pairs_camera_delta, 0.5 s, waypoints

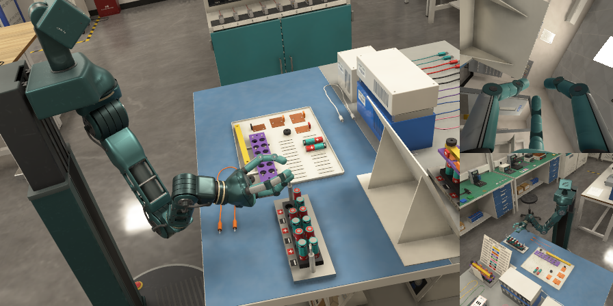R 132 44 1031, 90 -39 -19, -41 -65 -64, 31, tips 0 -23 152, 21 12 152, -21 12 153. Base. Camera 880, -18 -80 -57

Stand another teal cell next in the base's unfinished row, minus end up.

position x=+59 y=-32 z=+27 rotation rx=-30.2 ry=-13.6 rz=-3.2 grip=-1 thumb thumb_x=+0 thumb_y=-1 thumb_z=+0 index index_x=-1 index_y=+0 index_z=+0 middle middle_x=+0 middle_y=+0 middle_z=+0 | base forward=+0 left=+0 turn_left=+0.0
